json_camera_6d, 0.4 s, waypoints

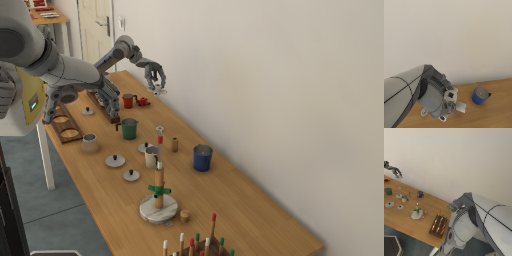R -224 -36 747, -19 70 69, 87 -21 45, 104, tips 9 -10 133, 25 112 135, 7 113 135, -11 113 131. L -156 -191 1724, 24 97 0, -78 19 -59, 25, tips 15 -28 134, 26 -69 136, 7 -70 136, -11 -47 60. Base. Camera 1059, 6 -85 -52
{"right": {"position": [-0.224, -0.036, 0.747], "rotation": [-0.456, -0.684, 0.569, 0.870, -0.209, 0.446], "gripper": 0.104, "thumb": [0.009, -0.010, 0.133], "index": [0.025, 0.112, 0.135], "middle": [0.007, 0.113, 0.135], "ring": [-0.011, 0.113, 0.131]}, "left": {"position": [-0.156, -0.191, 1.724], "rotation": [0.575, -0.148, -0.805, -0.781, 0.194, -0.594], "gripper": 0.025, "thumb": [0.015, -0.028, 0.134], "index": [0.026, -0.069, 0.136], "middle": [0.007, -0.070, 0.136], "ring": [-0.011, -0.047, 0.060]}, "base": [0.000, 0.000, 0.000]}

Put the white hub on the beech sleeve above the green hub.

{"right": {"position": [-0.224, -0.036, 0.747], "rotation": [-0.456, -0.685, 0.568, 0.870, -0.210, 0.446], "gripper": 0.104, "thumb": [0.009, -0.010, 0.133], "index": [0.025, 0.112, 0.135], "middle": [0.007, 0.113, 0.135], "ring": [-0.011, 0.113, 0.131]}, "left": {"position": [-0.103, -0.146, 1.587], "rotation": [0.367, -0.105, -0.924, -0.929, 0.017, -0.370], "gripper": 0.011, "thumb": [0.016, -0.051, 0.127], "index": [0.024, -0.058, 0.133], "middle": [0.006, -0.059, 0.132], "ring": [-0.011, -0.046, 0.060]}, "base": [0.000, 0.000, 0.000]}
